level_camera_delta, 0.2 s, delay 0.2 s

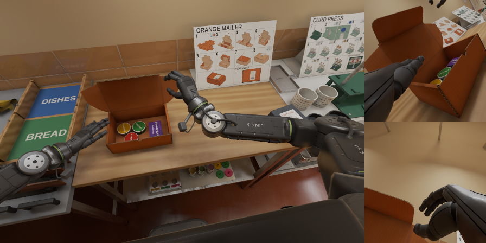R -45 367 416, -67 40 63, -7 -87 49, 23, tips 13 22 104, 20 58 105, 5 57 105, -9 34 53, -18 33 47. L -304 546 295, 33 89 32, -36 44 -82, 25, tips 45 -87 64, 22 -120 81, 4 -129 86, -14 -113 91, -33 -103 72. Base. Head -10 54. Camera 623, 0 81 59, 100 0 0

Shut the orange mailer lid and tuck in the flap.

R545506482468489518501t500499500i500499500m500500500r500500502l500500501 L492467514485482463499t502499498i500500501m500501501r500492492l499500499 B500500500
